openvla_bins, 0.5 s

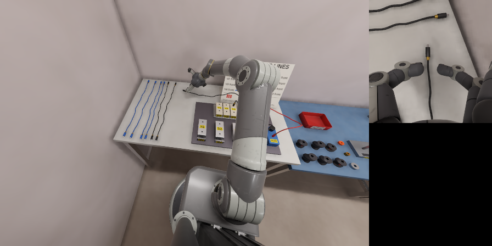R 37 -285 980, -47 16 86, 49 -77 41, 23, tips 0 -24 157, 30 122 159, 0 22 160, -30 122 159. Base. Head 13 57. Camera 1546, 0 -54 -84

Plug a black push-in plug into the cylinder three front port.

116 131 145 130 125 120 39 128 128 128 128 128 128 128 128 128 128 128 128 128 128 128 128 128
